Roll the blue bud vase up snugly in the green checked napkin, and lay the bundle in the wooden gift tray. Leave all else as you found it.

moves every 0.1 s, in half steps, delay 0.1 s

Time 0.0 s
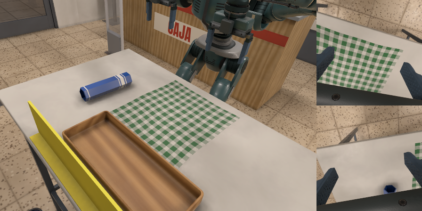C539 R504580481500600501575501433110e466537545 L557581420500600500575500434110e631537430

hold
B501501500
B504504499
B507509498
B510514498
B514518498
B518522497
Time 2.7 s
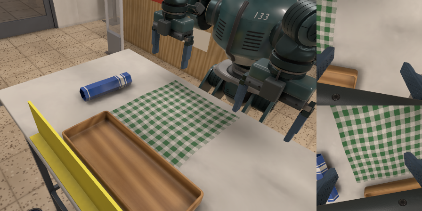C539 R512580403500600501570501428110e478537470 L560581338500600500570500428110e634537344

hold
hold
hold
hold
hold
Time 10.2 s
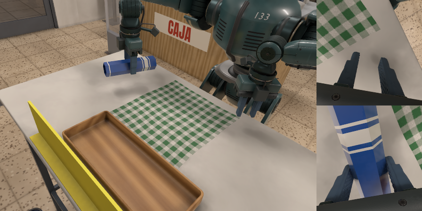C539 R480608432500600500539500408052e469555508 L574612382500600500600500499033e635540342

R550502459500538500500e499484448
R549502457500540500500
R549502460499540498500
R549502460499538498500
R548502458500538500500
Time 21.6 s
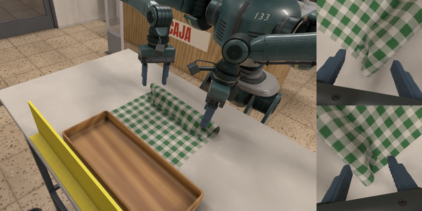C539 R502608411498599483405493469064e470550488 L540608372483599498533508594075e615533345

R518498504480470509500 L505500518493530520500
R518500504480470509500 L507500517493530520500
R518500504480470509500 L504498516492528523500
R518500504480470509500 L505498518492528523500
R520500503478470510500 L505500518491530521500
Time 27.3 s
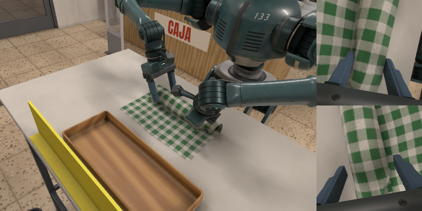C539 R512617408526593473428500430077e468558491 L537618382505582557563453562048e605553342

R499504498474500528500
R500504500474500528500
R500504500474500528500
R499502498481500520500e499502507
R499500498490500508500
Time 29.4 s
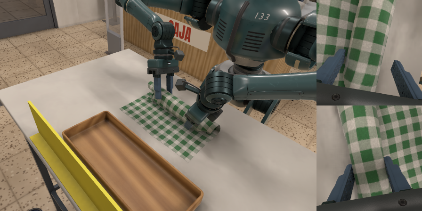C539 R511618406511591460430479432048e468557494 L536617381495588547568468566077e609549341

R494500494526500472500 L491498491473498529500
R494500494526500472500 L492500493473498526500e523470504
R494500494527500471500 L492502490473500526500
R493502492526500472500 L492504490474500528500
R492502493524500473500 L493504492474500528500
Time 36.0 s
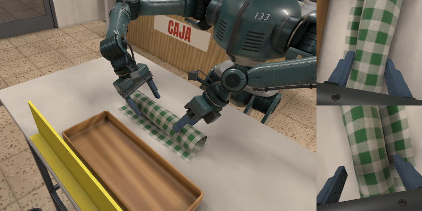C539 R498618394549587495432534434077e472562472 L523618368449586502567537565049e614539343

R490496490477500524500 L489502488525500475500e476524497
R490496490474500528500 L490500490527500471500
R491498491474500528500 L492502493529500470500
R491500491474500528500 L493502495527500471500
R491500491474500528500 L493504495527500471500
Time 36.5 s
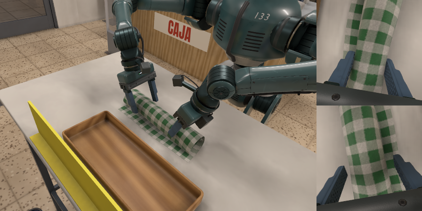C539 R496617392528593475428502430077e470558479 L520617365470593523571506570048e608544343

R492502493474500528500 L493504495529500470500
R492504493472500527500 L493504495527502471500
R492506493473500526500 L494506497526502472500
R494504494479500523500 L496504497523500476500
R497502495489500513500 L499504498
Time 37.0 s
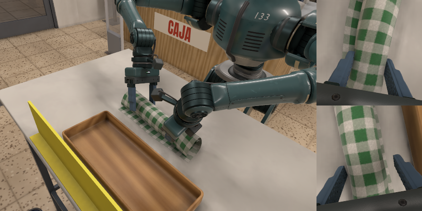C539 R494618390504587452433467434077e469556487 L518617364494589546568470567048e596552345

hold
hold
hold
R500500500500500500460 L500504500500502500529
R500500500500500500460
R498500501500500500460 L498502501500500500500
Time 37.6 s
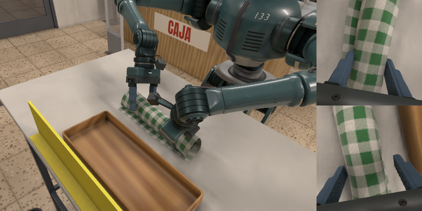C539 R493618389501586449434462435077e469556488 L518618364496587549567466566052e593554346

R498500501500500500460
R500500500500500500460 L500498500
R500500500500500500490
R500500500500500500490
R500500500500500500490
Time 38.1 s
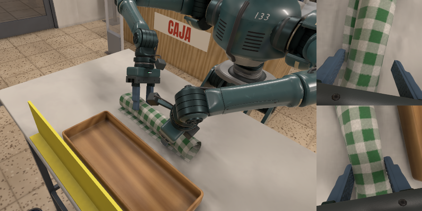C539 R493618389501586449434462435048e469556488 L518618364496587549567466566077e593554346

R496500497504500495490 L494500501497500504500
R491500491515500485500 L481498503487500514500
R487500489523500476500 L473496506476500522500
R490498490527500471500 L473498508473500526500
R491500491527502471500 L474500510473500526500e512468500
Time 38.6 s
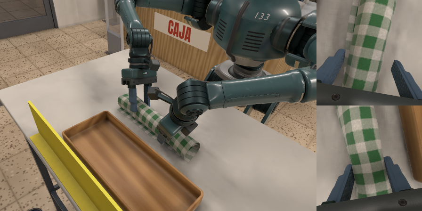C539 R492618388510590458431476432048e469556484 L515617364488591540570479568077e594551346

R492500493526502472500 L472500511474498523500
R493502492526500472500 L472498511474498523500
R493502492527500474500 L472500511472500524500
R492504493527500474500 L474502510472500524500
R492504493527500474500 L474504510472498524500
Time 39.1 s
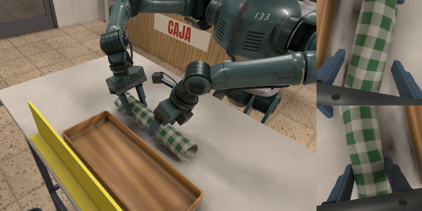C539 R490617386535592482429513431048e473560471 L507617367467593516571514569077e596543347

R494504494521500477500 L474504510471498523500
L475506514471498523500e474464528
L481504515477498520500e482484517
R500502500501500502500 L491500509488498511500e491500505
hold
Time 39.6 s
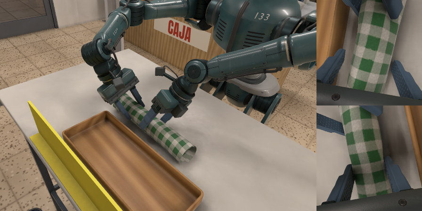C539 R489618385549587495433534435048e477563461 L501618371448585493564545562077e590535353

hold
L499500498
R500502500500500500514 L499500498500500500460
L499500498500500500460
L500500500500500500460
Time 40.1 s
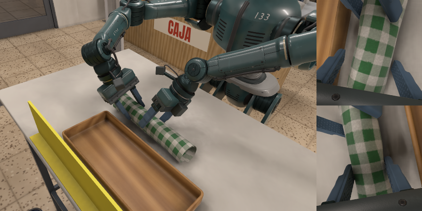C539 R489618385549587496433535435052e477563461 L500618371447584491563547562077e590535352

L500500500500500500460
L500500500500500500460
L500500500500500500490
L500502500500500500490
L500502500500500500490
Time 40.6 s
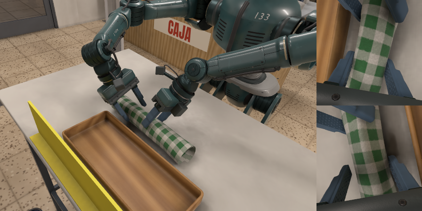C539 R489618385549587496433535435062e477563461 L500618371446584491563547562049e590535352

R494490501 L500502500500500500490
R481468503
R471446509498498501500 L500490500
R469432526497496506500 L502464499
R474434548496494514500e479450557 L500434500
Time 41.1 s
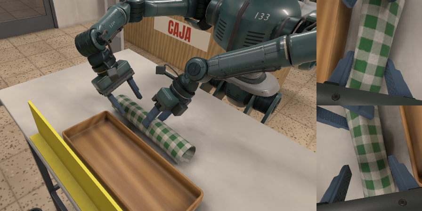C539 R484610386548588495433533434062e477560462 L500617371447584491563546562049e591535352

R489448572494490522500 L500412500
R501464589489486526500 L495408491
R505470593490486528500 L485420469
R507470592490486528500 L474442444500498500500
R506470590492486527500 L462470418
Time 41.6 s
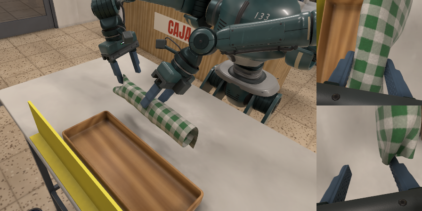C539 R482598407528596492435512425062e470549485 L498595366447584491563547562049e597528353

R503474580492488523500 L455492406500498500500
R503480560494490517500 L453502403498496501500
R502486538497494511500 L453504403498496501500
R501494518500498504500 L455508406
L456516417499498503500
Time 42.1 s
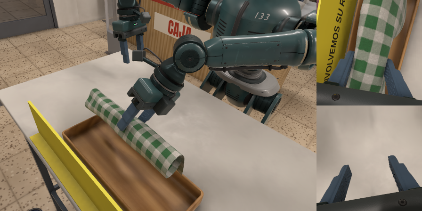C539 R483592424512598487441497419062e470546506 L486594340448584490562546564049e591538351

L465528444499498503500
L474530469
L486516487
hold
hold
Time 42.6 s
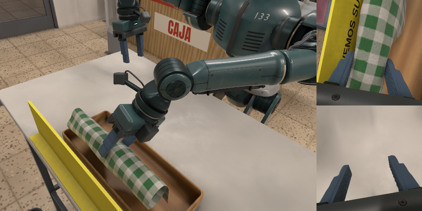C539 R483592424512598488441497419062e470546506 L479600329447584489561547564049e581549354

hold
hold
hold
L501522502500502500500
L501544506500506500500
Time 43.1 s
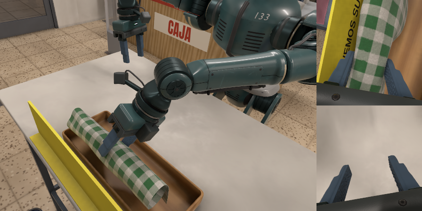C539 R483592424512598488441497419062e470546506 L480600329447584489561547564049e581548354

L507552512e505514493
L515542515e515502490
L520536519
L520534519
L516528516
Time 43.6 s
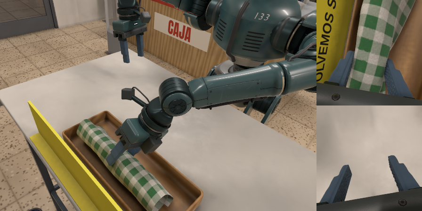C539 R483592424512598488441497419062e470546506 L483613333447584490562547562049e584551352

L511520512
L508510507
hold
hold
hold
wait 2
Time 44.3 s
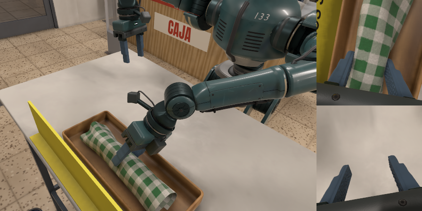C539 R483592424512598488441497419062e470546506 L485616335446584490562548562049e586551350

L500500500500500500500
hold
hold
hold
L500498500
hold
hold
hold
L500500500500500500515
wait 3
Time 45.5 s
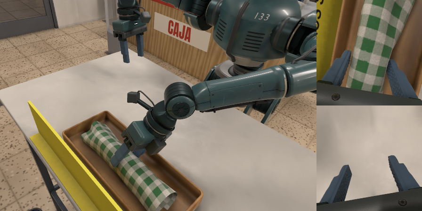C539 R483592424512598488441497419062e470546506 L485616335446584490562548562063e586551350

hold
L508488502
L520468503502500499500
L528452505
L532440508
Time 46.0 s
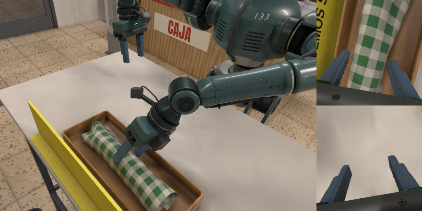C539 R483592424512598488441497419062e470546506 L488611336446584490562547563064e588549349

L538436523
L542430543
L547430556499500498500
L548430563e544438510
L543438556
